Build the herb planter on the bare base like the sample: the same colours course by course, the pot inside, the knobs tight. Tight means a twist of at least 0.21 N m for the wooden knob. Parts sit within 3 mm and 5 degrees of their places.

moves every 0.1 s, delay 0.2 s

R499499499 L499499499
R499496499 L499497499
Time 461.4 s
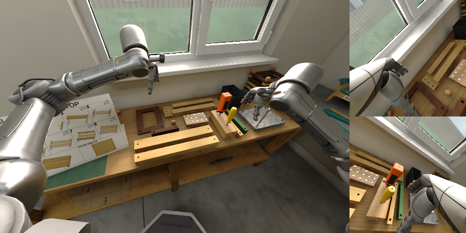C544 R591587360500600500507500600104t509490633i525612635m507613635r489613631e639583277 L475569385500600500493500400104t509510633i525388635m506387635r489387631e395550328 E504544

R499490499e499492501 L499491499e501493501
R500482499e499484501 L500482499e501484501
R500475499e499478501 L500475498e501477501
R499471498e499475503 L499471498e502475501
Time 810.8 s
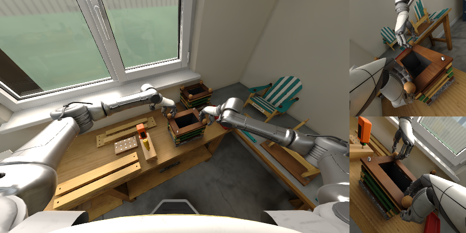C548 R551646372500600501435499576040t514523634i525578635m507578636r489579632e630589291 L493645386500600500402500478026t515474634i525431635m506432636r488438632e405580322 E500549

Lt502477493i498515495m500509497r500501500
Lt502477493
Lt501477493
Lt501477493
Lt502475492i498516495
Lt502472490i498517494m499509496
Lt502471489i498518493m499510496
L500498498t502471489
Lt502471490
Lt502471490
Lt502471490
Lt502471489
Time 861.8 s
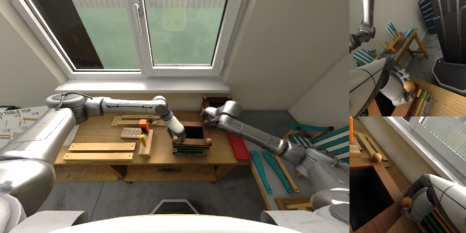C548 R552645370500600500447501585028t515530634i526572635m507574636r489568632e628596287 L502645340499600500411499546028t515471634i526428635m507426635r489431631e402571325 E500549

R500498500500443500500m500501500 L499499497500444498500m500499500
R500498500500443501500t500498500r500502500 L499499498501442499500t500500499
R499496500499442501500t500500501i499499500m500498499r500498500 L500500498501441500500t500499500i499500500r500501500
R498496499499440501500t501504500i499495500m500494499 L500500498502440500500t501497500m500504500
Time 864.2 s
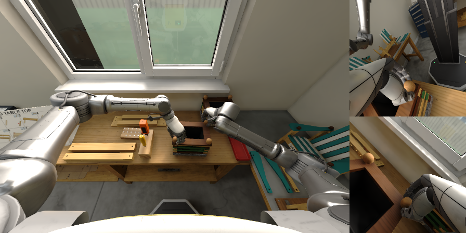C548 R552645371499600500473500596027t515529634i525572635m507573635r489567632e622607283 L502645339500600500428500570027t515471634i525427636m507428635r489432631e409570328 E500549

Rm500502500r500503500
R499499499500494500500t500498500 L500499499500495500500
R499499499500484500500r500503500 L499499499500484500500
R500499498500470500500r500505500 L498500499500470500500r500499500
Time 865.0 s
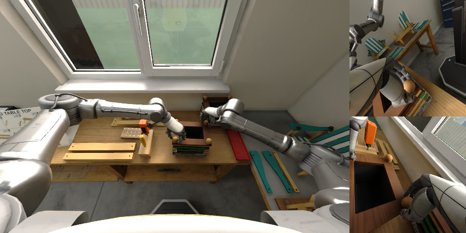C548 R552646370501600500431501573033t515526634i525575635m507576635r489576632e628597286 L501645340498600500404498529032t515473634i525424635m507426635r489427631e401570324 E500549

R499497499499441501500 L499499499502440499500
R498496499499440502500t500503500i500498500m499497500r500496500 L500499499502440499500t500498500i500501500m500502500r500503500
R498497499499440501500t501505500i500496500m499495500r500494500 L500499499502440499500t501495500i500504500m500504500r500505500
R498497499499444501500m500495500r500494500 L500499499501444500500r500505500
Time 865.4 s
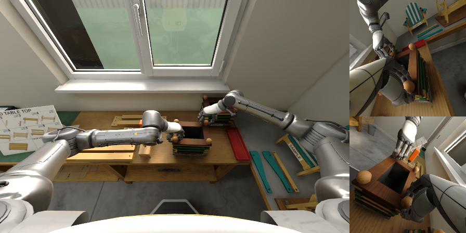C548 R553646371501600501400501501033t515526634i524576635m507576635r489576632e627581300 L502645339499600499413499451033t515474634i525424635m507425635r489424631e394597306 E500549

R498498499499455500500t501504500i500496500m500496500 L499499498501455500500t501496500i500504500m500504500r500504500
R498498498499473499500t500501499i501500500m500499499r500497500 L499499498501473501500t500501500i500504500
R499498498499499499500t501508498i500497499m500498499 L500500498501499501500t500496499i500501500m499500500r500503500
R499499497499524499500t501514496i499494498m500497499 L500500499501524501500t501489497i499504499m500502499e477480513
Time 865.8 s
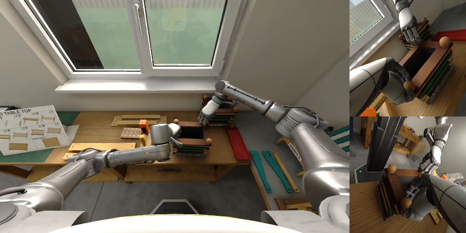C548 R552645371499600501423500436026t515529634i525572635m506571636r489569632e613579314 L502645339501600499465500406026t515471634i525428635m507429635r489430631e408619294 E500549

R500499498500543500500t501513497 L499500499501543501500t501486497i499505499
R500499498500554500500t501514496m500497499 L498499500500554500500t501486497m500503499
R500499498500559500500t501516496i499494499 L499499500500559500500t501485496i499506498m500504499
R500500498500560500500t501516495i499493498m500496498 L499499501499559499500t501485496i499507498
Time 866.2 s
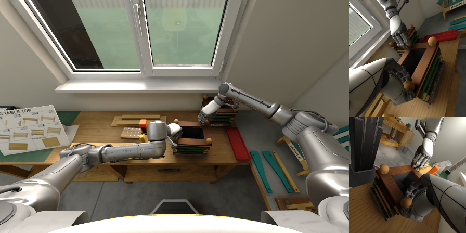C548 R553645371501600500405501469024t515531634i525571635m506571635r489568632e617580310 L502645339499600500433500426024t515470634i525429635m506429635r489432631e403613297 E500549

R499500497501558501500t501515496e520522462 L499499501499558499500t501485496
R498499498502557501500t501514496i499492498e506539462 L499499501499557499500t501485496
R498499498502557501500t500514496 L500499501499556500500t501485496m500505498e528448540
R498498498502554501500t500510497i500494498m500497499 L501499501499554500500t500490498i499505499m500503499
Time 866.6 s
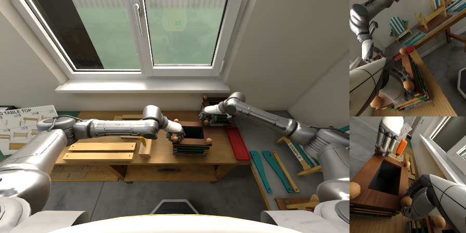C548 R553645371501600499412502548024t516532634i524572635m506571635r489568632e630584295 L502645339499600501400499498024t515469634i525429635m506429635r489432631e394587313 E500549

R498498499501546501500t500503500i500498500m500499500 L501498500499546499500t500497500i500502500m500501500
R499498499501531500500t500499500i500501500m500501500 L501498499498531499500t500501500i500499500m500499500
R498498499501506500500r500501500 L500498498499506499500r500499500
R498499499501481499500i500501500m500501500r500502500 L499499498500481500500t500501499m500498500r500498500
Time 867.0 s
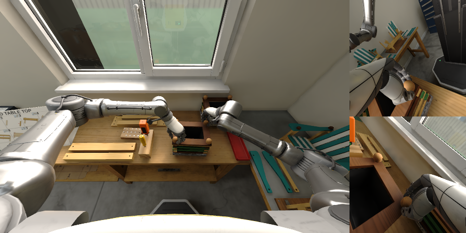C548 R553645371499600499466500594026t515530634i525572635m506572635r489568632e623605284 L502645340500600500424500564025t515470634i525428636m506429635r489432631e407572326 E500549

R499499498500460499500t500500499i500501500m500501500r500502500 L498500499500460501500i500499500m500498501r500498500
R500499499500448500500t500499500i500502500m500502500r500503500 L498500498500448500500t500502500i500497500m500497500r500497500e467526473
R500498500500442501500i500502500m500502500e510450532 L499499498500442499500e469549461
R500498500500441501500 L499499497501441499500
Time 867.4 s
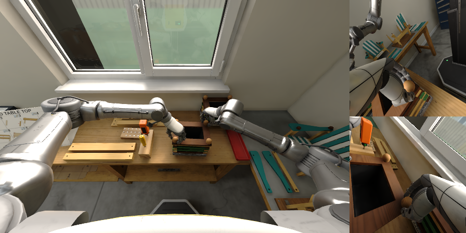C548 R552646370501600500435501576028t515530633i525574635m506574635r489570632e627598286 L502645340498600500406499534029t515472634i525427635m506427635r489430631e401573324 E500549

R499497500499441501500t500498500r500502500 L499498498502440499500t500501500r500497500
R498496499499441501500t500501500i500499500m500498500r500498500 L500499498502440499500t500498500i500502500m500501500r500502500
R498496499499440501500t501504500i500496500m500495500 L500499499502440499500t501495500i500504500m500504500r500503500
R498497499499442501500 L500499499501442500500i500504500
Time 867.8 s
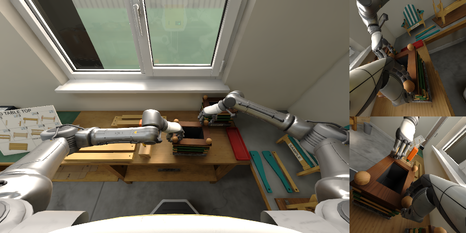C548 R553646371501600500400501505032t515528634i525575635m506575635r489572632e628582299 L502645339499600499411499454032t515473634i525425635m506425635r489427631e394595308 E500549

R498498499499453500500t500499500i500496500m500496500 L500499499501452500500t501496500i500499500m500504500
R498498498499468499500t500501500i500501500m500499500r500498500 L500499498501468501500t500498499i500501499m500499500r500502500
R499498498499494499500t501508498i499497499m500499499 L500499498502495501500t501490498i500505499m500501500
R500499498499519499500t501515496i499494498m500498498 L500499499501519501500t501484496i499509498m500503499
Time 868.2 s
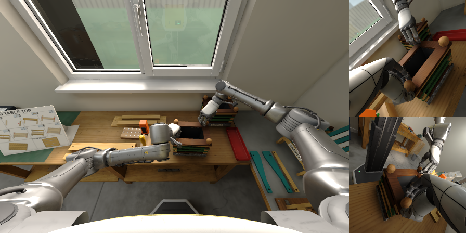C548 R552645371499600501422500438027t515528634i525572635m506571636r489570632e613579314 L502645339501600499464499407027t515471634i525427635m506429635r489431631e407617295 E500549

R500499498500540499500t502518495i499492498m500496498 L499500500501540501500t501484495i499509498m500505498e463465519
R499499498500553500500t501517496 L499499500500553500500t501483495m500505498r500501500
R500499498501559500500t501516496e539503462 L499499500500559500500t501483495
R500499498501560500500t501516496 L499499500499560499500t501484496i499508498
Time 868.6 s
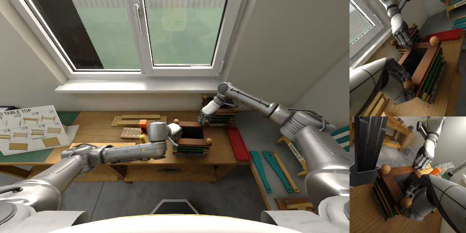C548 R553645371501600500403501474024t515531634i525571635m506571635r489568632e620581307 L502645339499600500429499430023t515469634i525429635m506428635r489432631e399608300 E500549

R499500498501559501500t501515496i499492498m500495499e523520461 L500499500499558499500t501484496
R498499498501557502500t501514496i499491498e508540461 L500499501499557499500t501484496e510432545
R498499498502557501500t501514496 L500499501499556500500t501484495
R498499498502556501500t500512497i499493498m500496499 L500499501499555500500t501487497i499506499m500504499
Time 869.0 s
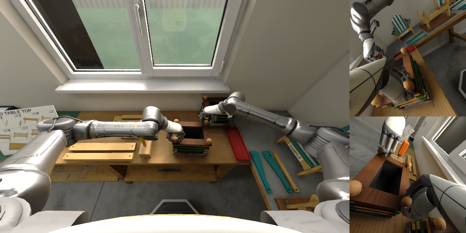C548 R553645371501600499411502545023t516532634i525572635m506571635r489568632e630583296 L502646339499600501400499494023t515469634i525430635m506428635r489433631e394587312 E500549

R498498499502548501500t500504499i500497499m500499499 L501498500499547499500t500495499i500502500m500502500
R498498499501535500500t500499500i500501500m500500499 L501498499498536499500t500501500i500500499m499500500
R498498499501511499500m500501500r500501500 L501499499499511499500i500500499m500499500r500499500
R499499499501487500500i500501500m500501500r500502500 L501499499500487500500t500500499i500499500r500498500
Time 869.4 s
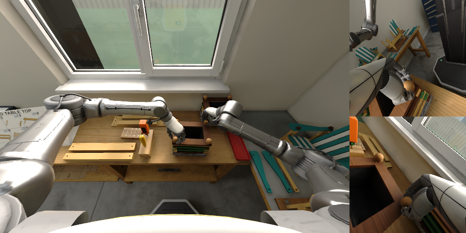C548 R553645371499600500461500592025t515531634i525572635m506571635r489568632e625602285 L501645340500600501420499560025t515470634i525429635m506428635r489433631e404571326 E500549

R499499498500465500500t500500499i500502500m500502500r500502500 L499499499500465501500t500499500m500498500r500498500
R500499498500451500500t500498500i500503500m500503500r500503500 L499500498500452500500t500501500i500498500m500497500r500497500e467521476
R500498499500445500500e514449530 L499500498500445499500i499498500m500498500e467543464
R500498500500444500500i500501500m500501500r500502500 L499499497501443499500t500501500
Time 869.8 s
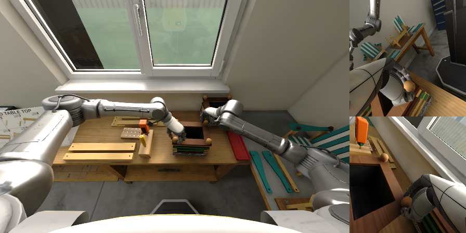C548 R552646370501600500432501573029t515529634i525575635m506574635r489570632e629594288 L501646340498600500405498530029t515471634i525427635m506426635r489431631e399574322 E500549

R499497500499443501500t500498500i500499500r500502500 L499498498501443499500i499500500m500501500
R499496500499442501500t500501500i500500501r500498500 L499499498502442499500t500499500i500499500m501500500r500501500
R498496499499441502500t501504500i500497500m500496500 L500500499502441500500t501496500i500503500m500503500
R498497499499441501500i500495500 L500500499501441500500t501495500i500504500m500504500
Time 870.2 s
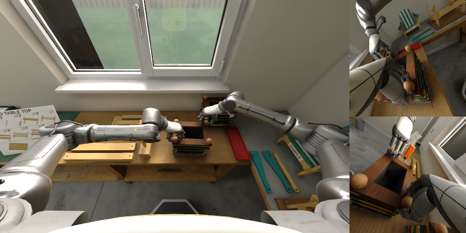C548 R553646371501600500401501512032t515527634i525575635m506575635r489573632e629582298 L502645339499600499408499461031t515472634i524425635m506425635r489429631e393591310 E500549

R498498499499448500500t501504500i500494499m500496500 L500499498501448500500t500501500m500504500r500501500
R498498499499460500500t500501500i500499500m501500500r500498500 L499499498501460501500t500499500m500501500
R499498499499484499500t501508498i499498499m500499499 L499500498501484501500t501492498i500503499r500502500
R499498498499509499500t501515496i499495499m500497499 L499500499501509501500t501485496i500506498m500503498
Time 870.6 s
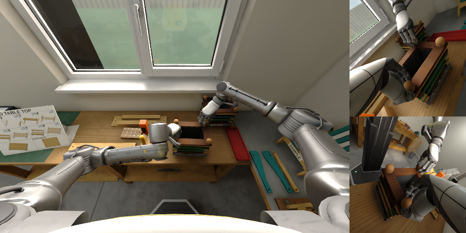C548 R553646371499600501419500441026t515530634i525571635m506572635r489570632e614579313 L502645339501600499460500408028t515472634i525428635m507428635r489431631e405615296 E500549

R498499498500533499500t501516495i499493498m500496498 L499500499501533501500t501483496i499508498m500504499
R498499498500549500500t501511497i499495499m500497499 L499500499501549501500t501485496m500504499
R499499498500557500500t501513496m500497499 L499499499500557501500t501484496i499508498
R499499499500559500500t501514496i499494498 L499500500499559500500t501485496
